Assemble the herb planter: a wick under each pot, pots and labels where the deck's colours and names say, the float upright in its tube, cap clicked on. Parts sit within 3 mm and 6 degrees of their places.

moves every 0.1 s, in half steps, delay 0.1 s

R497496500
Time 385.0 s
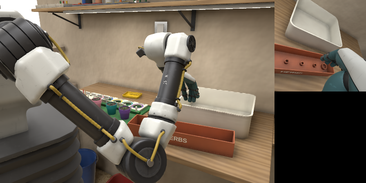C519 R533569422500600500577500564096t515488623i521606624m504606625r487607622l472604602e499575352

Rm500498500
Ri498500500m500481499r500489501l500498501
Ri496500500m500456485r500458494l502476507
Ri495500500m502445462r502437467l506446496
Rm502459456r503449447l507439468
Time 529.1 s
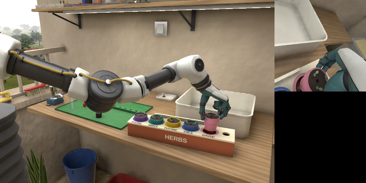C519 R570589436500600500599500516052t514510625i524577625m506578625r490543556l478542551e473550395

hold
R493494500
Rt501510499
hold
R494496498
hold
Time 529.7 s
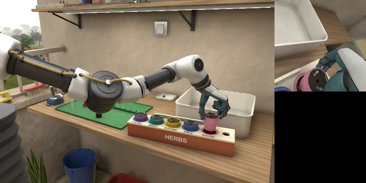C519 R570589436500600500599500516052t515510625i524577625m506578625r490543556l478542551e473550394

hold
R497504498498500499500
R497514498497500500500
R496522499497500500500
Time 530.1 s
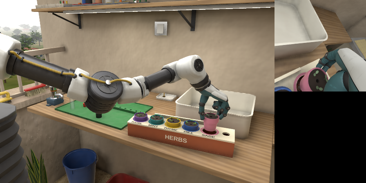C519 R570590436501600499599500516052t515510624i524577625m506578625r490543556l478542551e473550394

R496524499
R496528499
R494528498
R496524499
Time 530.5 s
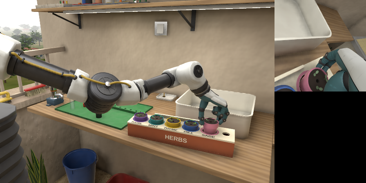C519 R570596436500600498599500516052t515510624i524577625m506578625r490543556l478542551e472552397

R494520498
R496510499
hold
hold
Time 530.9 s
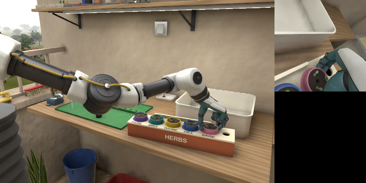C519 R570601436500600498599500516052t515510624i524577625m506578625r490543556l478542551e471553398

Rt502510499
hold
Rt501505500i500498500m500497500
R494496498t499500500i500499500m500500501
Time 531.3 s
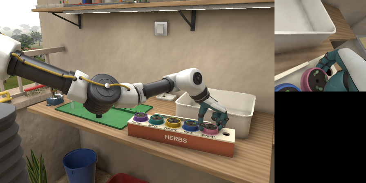C519 R570601436500600498599500516052t516510624i524577625m506578625r490543556l478542551e471553399

Rt499498500i500502500m500502500
Rt499496500i500504500m500504500
Rt500494500i500510500m500509499r500499502l500499502
Rt500496500i500508500m500507500r500497503l500499504
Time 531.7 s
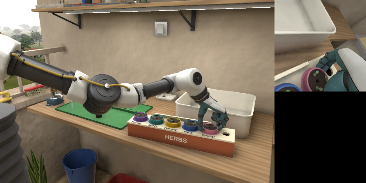C519 R570601436500600498599500516058t515507624i524580626m506581625r490543556l478541551e471553398

Rt500501500r500498506l500499503
Rr500499504l501499505
Rl501499504
Rr500500502l501499504
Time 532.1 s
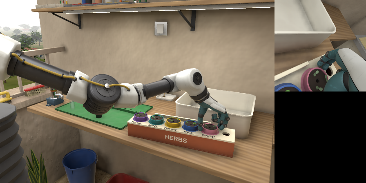C519 R570601436500600498599500516065t515506624i524587625m506587625r490540562l478540556e471553398

Rr500500502l500500502
Rr500500502l500500501
Rr500500502
R496492499r500500502
R496474499r500500502
R493456500t500506500i500494500m500494500
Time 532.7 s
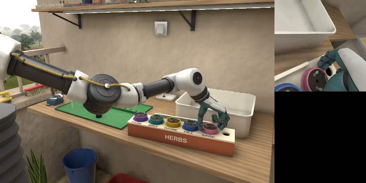C519 R570600436500600498599500516065t515507624i524587625m506587625r490540565l478539559e471553398

R478448506500498500500t500512500i500488500m500488500
R457454519500496500500t500512500i500488500m500488500
R430466536500492500500t500511500i500488500m500488500
R408478550500490500500t500510500i500487500m500488500
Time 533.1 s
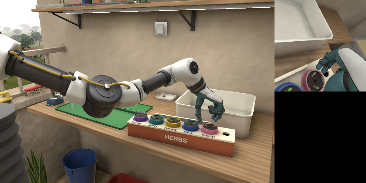C519 R565591439501600498598500518042t515518624i524575626m506575625r490540566l478539559e472553392

R395488558500488500500t500509500i500494500m500495500
R394492559502486501500t500505500i500494500m500495500
R395494560500484503500t500504500m500497500
R399496563500484503500t500501500m500498500
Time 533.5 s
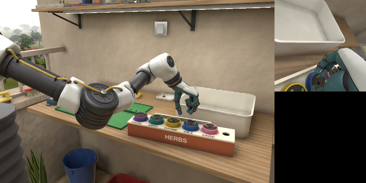C519 R544589450501600498596499527024t515527625i524565626m506566625r490540566l478539559e471555382

R399498565500482503500t501506499i499496499m500497499r500500498l501500499
R401498567502482501500t500502500i500500499m500499500r499500500l501500500
R401496569502480501500i500501500r500500501
R403496571500480500500r500500501l500500501
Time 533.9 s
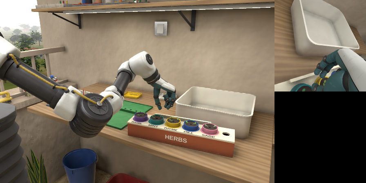C519 R524589464501600499592500538017t515531624i523562625m506563625r490540565l479539559e466563385

R403496573500480500500
R405496575500480500500
R409496575500480500500
R411496576500480503500
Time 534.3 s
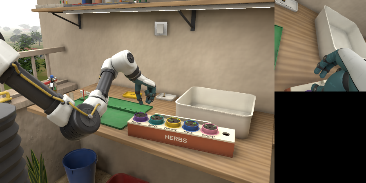C519 R505589478501600499586499551019t515530625i524564625m506564625r490540566l479539560e454576399

R413498578500480503500
R414498579500480500500
R415496582500480500500
R415494584500480500500
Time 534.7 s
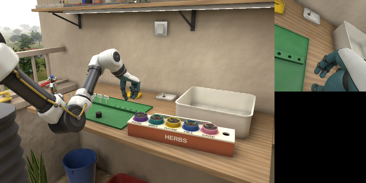C519 R488589495500600499578500563019t515530625i524564625m506564625r490540566l479539560e438582417

R418496584502480501500
R421496583503480500500
R423496587503482500500
R423496590500484500500
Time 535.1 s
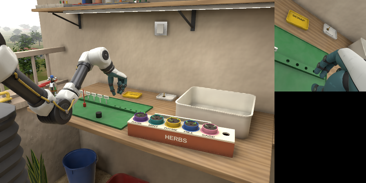C519 R472589512500600500568500573019t515530625i524564625m506564625r490540566l479539560e423581432

R425496591500484500500
R426498592500484500500
R429504592503486500500
R430510590503488500500
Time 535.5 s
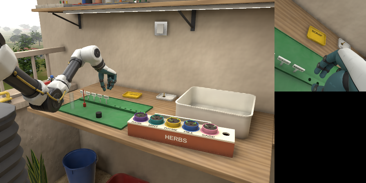C519 R457589531500600499560501580019t515530625i524564625m506564625r490540566l479539560e411574445

R442524574502490501500
R454536558500490500500
R474538533
R485532514503496500500
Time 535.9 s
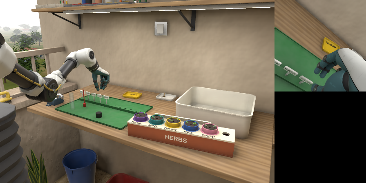C519 R446595546500600499554501584019t515530625i524564625m506564625r490540566l479539560e405566453

R496516502
R497506498
hold
hold
hold
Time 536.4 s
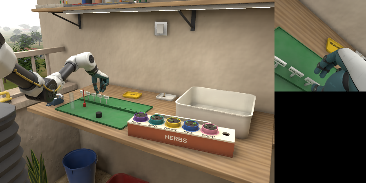C519 R445599547500600500553500585019t515530625i524564625m506564625r490540566l479539560e404566453

hold
R500496497
R501496498
hold
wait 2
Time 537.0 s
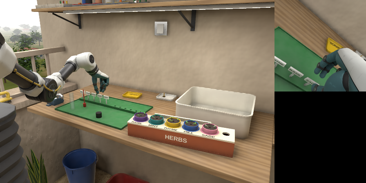C519 R446599547500600500553500585019t515530625i524564625m506564625r490540566l479539560e404566453

R497510498500502500500
R496522499
R494528498
R497520498t500506500i500495500m500495500
R497514498
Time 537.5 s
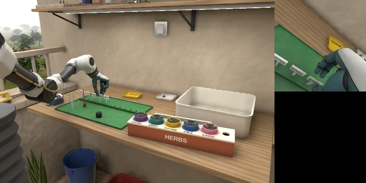C519 R445603547500600500554500584019t515530625i524564625m506564625r490540566l479539560e404567452

R498504499t500506500i500494500m500495500
Rt500505500i500494500m500495500
Rt500505500i500494500m500495500
Rt500505500i500494500m500495500
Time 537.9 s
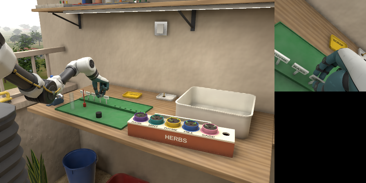C519 R445605547500600500554500584006t515536625i524558626m506558626r490540566l479539560e404567452

Rt500503500
Rt500505498i499497499m500498499r500500499l500500499
Rt501510496i499496498m500497498r500500497l500500497
Ri499497498m500497497l501500497
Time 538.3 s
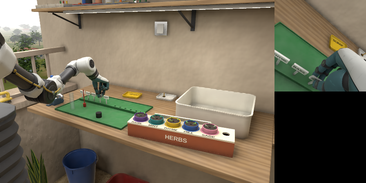C519 R445605547500600500554500584001t515538625i524554626m506554626r490540566l479539559e404567452

R498492499t501511496i499495498m499494497r500500497
R497482498t501510497i499494498m499494498r500500497l501501498
R497472498l501500498
R497468498r500500497l500500498
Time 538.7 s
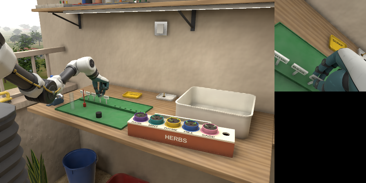C519 R446604547500600500554500584000t515539624i524554626m506554625r490540562l479540556e404567452

R496464495r500500497l500500498
R495454489
R490460473r500501497l500501498
R484478450498500499500
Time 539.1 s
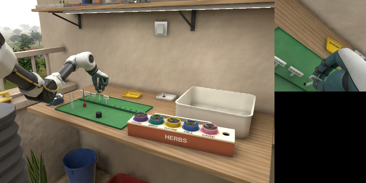C519 R445597546500600501554500584000t515539625i524553626m506554626r490540559l479540554e404567453

R482496443
R485502452r500501499l500501499
R490502469
hold
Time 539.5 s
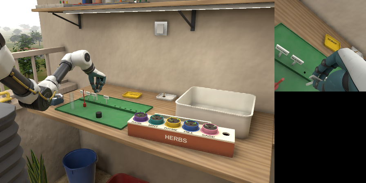C519 R443595536500600500554500584000t515539625i524553626m506554626r490541557l478541552e400573447

Rr499501499
hold
hold
B500499499
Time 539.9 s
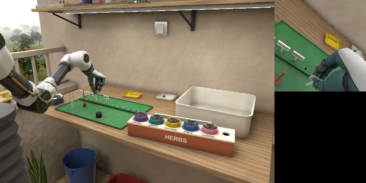C519 R442596535500600500554500584000t515539625i524553626m506554626r490542556l478542551e399574446

B499493494
B497482484
B494471473
B493464467
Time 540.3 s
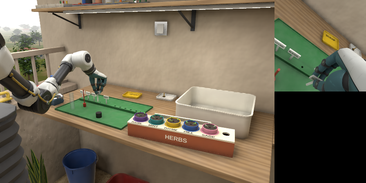C519 R447595532501600499556500583000t515539625i524553626m506554626r490542556l478542551e403574443

B493462466
B493465468
B495473476
R488494503 B497486487
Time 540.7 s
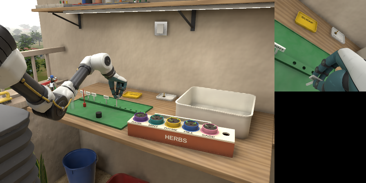C519 R476596512500600500564500577000t515539625i524553626m506554626r490542556l478542551e421575430

hold
hold
hold
hold
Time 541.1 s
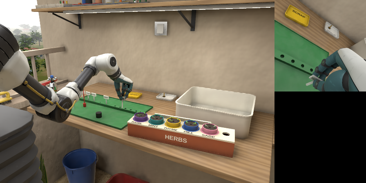C519 R480595509501600500565500576000t515539625i524553626m506554626r490542556l478542551e424574427

hold
hold
hold
hold
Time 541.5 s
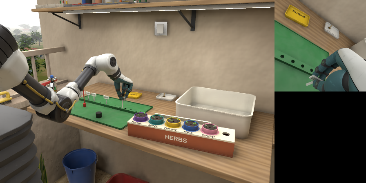C519 R481595508500600500565500576000t515539625i524553626m506554626r490542556l478542551e425575427

hold
hold
R500494497
R505476493
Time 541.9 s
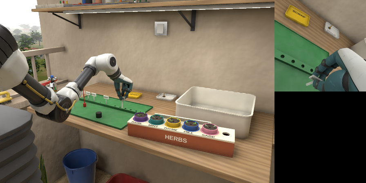C519 R480595509500600500565500576000t515539625i524553626m506554626r490542556l478542551e425574427

R511456488500498500500
R532444469500496500500
R555446451500496500500
R577456434501494498500
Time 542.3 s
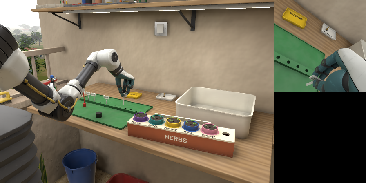C519 R484589506500600500564500577000t515539625i524553626m506554626r490542556l478542551e428574427

R584468427501492498500
R587482422500492500500
R588486425500492500500
R588488425501492498500t502511497i498494498r500501500
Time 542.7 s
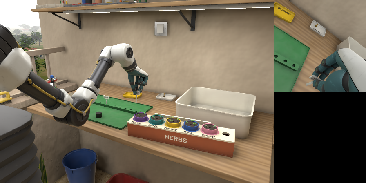C519 R501583492501600500561499580000t515539625i524553626m506554626r490542556l478542551e444576419

R586488424501492498500
R586490424501492498500
R589488424503492500500
R588488425503490500500
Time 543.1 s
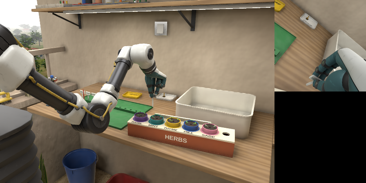C519 R519581477502600501556498583000t515539625i524553626m506554626r490543556l478542551e463575403

R589488424500490500500
R586488424501492498500
R588490425501492498500
R588488425501492498500
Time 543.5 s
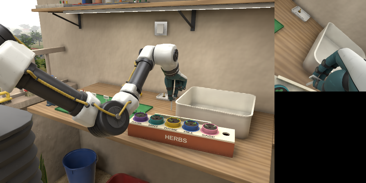C519 R538580462502600502550498586000t515539625i524553626m506554626r490543556l478542551e478567386

R589488424501492498500
R586492424501494498500
R583496429503494500500
R571504438
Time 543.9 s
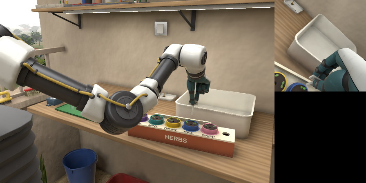C519 R556579446502600503545497589000t515539625i524553626m506554626r490543556l478542551e487557375

R554512452501498498500
R530520472498498499500
R511522488
R500516497
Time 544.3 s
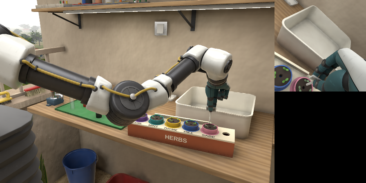C519 R569581436502600504543496590000t515539625i524553626m506554626r490543556l478542551e490551375

hold
hold
hold
hold
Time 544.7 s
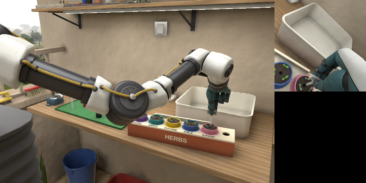C519 R569584436502600503543496590000t515539625i524553626m506554626r490543556l478542551e490551375

hold
R496504499
R494514498
R494520498
R497518498
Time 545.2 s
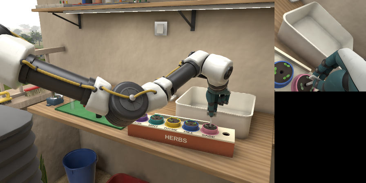C519 R569586436502600503543497590000t515539625i524553626m506554626r490543556l478542551e490552375

R498516499
R496516499
hold
hold
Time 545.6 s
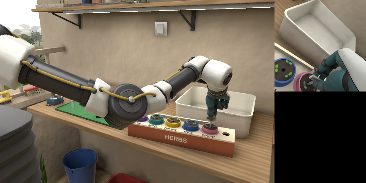C519 R569590436502600503543496590000t515539625i524553626m506554626r490543556l478542551e489553375

hold
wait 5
Rt502509497i499495498
Rt501508498i499496499m500496498r500500501
Rt501507498i499497499m500497498r500499502l501499502
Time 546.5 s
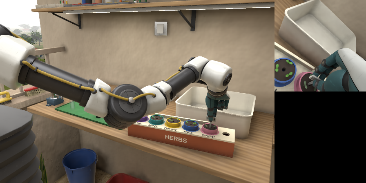C519 R569590436502600503543496590000t515539625i524553626m506554626r490543556l478542551e489553375

Rt501506498r500499503
Rm500497499r500499503l501499503
Rt501504499i499498499m500498499l500500501
Rt500502500i500499500m500499500r500500499l500500499
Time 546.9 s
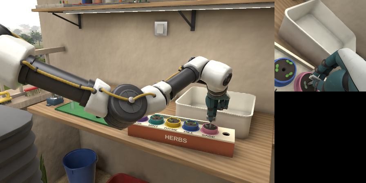C519 R569590436502600503543496590000t515539625i524554626m506554626r490542560l479540554e489553375

Rt500499500i500501500m500501500
Rt500497500i500503500m500503500
Rt500495500i500507501m500505500
Rt500493499i500508499m500507499r500500502l500500502
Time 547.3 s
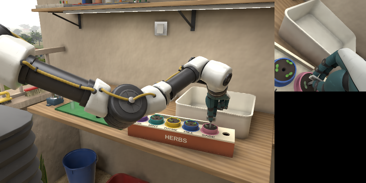C519 R569590436502600503543496590005t515536625i524556626m507556626r490542558l478540553e489553375

Rt500496499i500505499m500505499r500498503l500500503
Rm500502500r500497504l500499503
Ri500499500r500498504l500500502
Rt500501500i500499500r500500502l500500502
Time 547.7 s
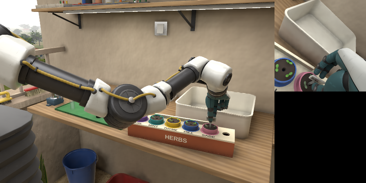C519 R569590436502600503543496590015t515532624i524562625m507562625r490539562l478540556e489553375

Rr500500502
Rr500500502l500500502
Rr500500502
Rr500501502l501499502
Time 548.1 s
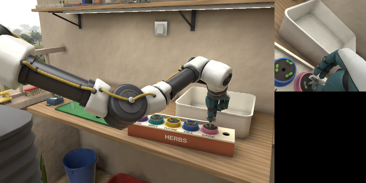C519 R569590436502600503543496590014t515532624i524561625m507561626r490539565l478540558e489553375

R496484499
R496464499
R486452510
R467454528500502500500
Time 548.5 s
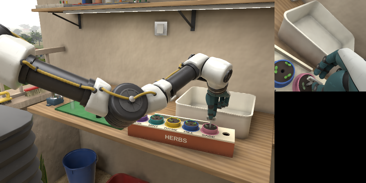C519 R569587436502600503543496590014t515532624i524561625m507561626r490540566l479539560e489553375

R447466553500506500500
R430478573500510500500
R418488587499514502500
R416496590499516502500
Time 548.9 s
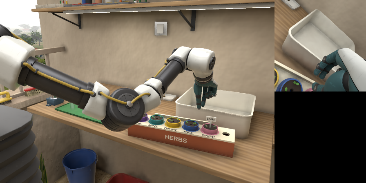C519 R558581448502600503548496588014t515532624i524561625m507561626r490540566l479539560e487556377

R415498592499516502500t500497500i500503500m500502500
R418500591500516500500
R418498591500518500500
R418500587499518502500
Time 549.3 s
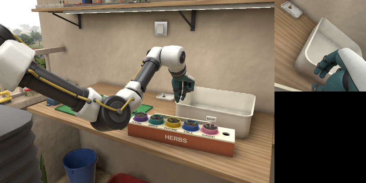C519 R542582467502600502558497582018t515530624i524563625m507563626r490540566l479539560e478566392

R417500588499520502500
R417500588499520502500
R417498588500518500500
R417500588498518499500
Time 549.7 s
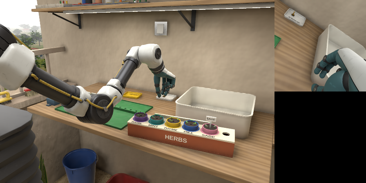C519 R525582485500600502568499573019t515530624i524564625m507563626r490540566l479539560e463569410

R417500588498518499500
R416500590500518500500
R416504590499516502500
R417512588499514502500
